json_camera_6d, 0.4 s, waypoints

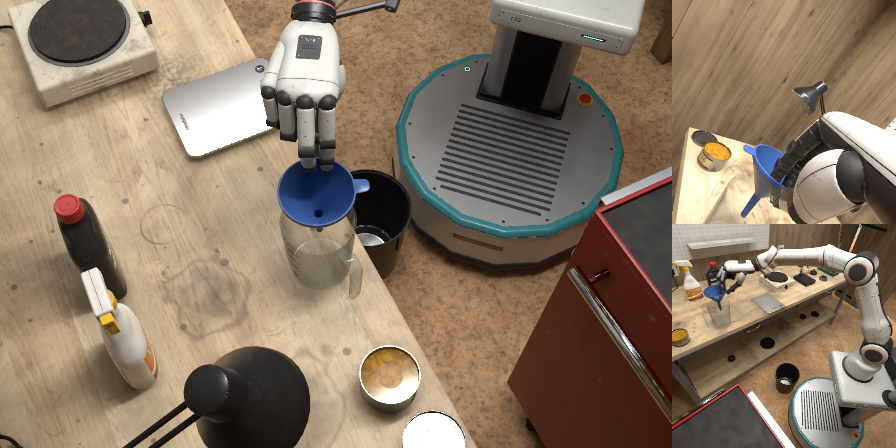R -25 -98 1230, -2 84 54, -12 53 -84, 0, tips 21 56 176, 33 75 178, 9 78 177, -14 61 79, -31 59 72. Camera 2148, -1 -50 -86
{"arm": {"position": [-0.025, -0.098, 1.230], "rotation": [0.993, 0.080, -0.089, -0.118, 0.533, -0.838], "gripper": 0.000, "thumb": [0.021, 0.056, 0.176], "index": [0.033, 0.075, 0.178], "middle": [0.009, 0.078, 0.177], "ring": [-0.014, 0.061, 0.079], "little": [-0.031, 0.059, 0.072]}}

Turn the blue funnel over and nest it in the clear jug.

{"arm": {"position": [-0.024, -0.071, 1.277], "rotation": [0.993, 0.078, -0.091, -0.118, 0.521, -0.845], "gripper": 0.000, "thumb": [0.023, 0.072, 0.170], "index": [0.032, 0.068, 0.175], "middle": [0.009, 0.072, 0.175], "ring": [-0.015, 0.061, 0.079], "little": [-0.031, 0.059, 0.072]}}
